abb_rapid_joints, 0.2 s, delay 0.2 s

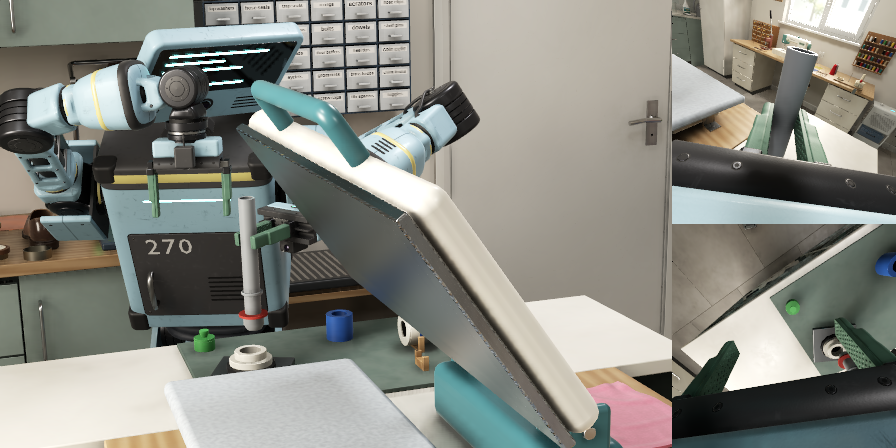R joints 151 3 -87 81 -60 98 -99, 429 53 247, 0 0 -100, 0 100 0, 110. L joints -11 129 33 121 137 23 156, 596 171 232, 77 -63 -9, -64 -77 1, 24. Torso joints 371. Camera 2248 371 622, -98 -4 -22, -3 100 -3
T_ROB_R: MoveAbsJ [150.9,3.2,-87.4,81.1,-59.6,98.4,-99.0], vmax, fine, tool0;
T_ROB_R: g_MoveTo 110.0;
T_ROB_L: MoveAbsJ [-10.7,129.1,32.9,120.6,136.7,23.2,156.2], vmax, fine, tool0;
T_ROB_L: g_MoveTo 24.4;
Set_torso [370.7];

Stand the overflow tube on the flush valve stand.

T_ROB_R: MoveAbsJ [150.9,3.3,-87.4,81.2,-59.6,98.4,-99.0], vmax, fine, tool0;
T_ROB_L: MoveAbsJ [-17.7,129.4,37.1,119.3,137.1,25.9,152.9], vmax, fine, tool0;
T_ROB_L: g_MoveTo 0.4;
